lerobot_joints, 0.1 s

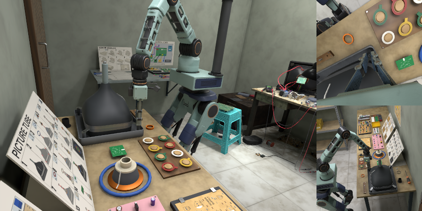R joints -23 44 6 108 -9 29 -130, 444 218 73, 0 0 -100, 25 97 -1, 14. Torso joints 361. Base. Camera 783 1049 480, -44 -83 -34, -89 45 6
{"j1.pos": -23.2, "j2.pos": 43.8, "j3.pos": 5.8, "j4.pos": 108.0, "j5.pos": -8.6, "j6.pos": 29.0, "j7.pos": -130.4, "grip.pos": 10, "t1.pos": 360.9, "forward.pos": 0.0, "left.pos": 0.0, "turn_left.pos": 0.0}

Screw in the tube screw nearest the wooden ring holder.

{"j1.pos": -26.0, "j2.pos": 43.6, "j3.pos": 2.3, "j4.pos": 108.2, "j5.pos": -3.4, "j6.pos": 28.6, "j7.pos": -117.7, "grip.pos": 5, "t1.pos": 360.9, "forward.pos": 0.2, "left.pos": -0.2, "turn_left.pos": 0.0}
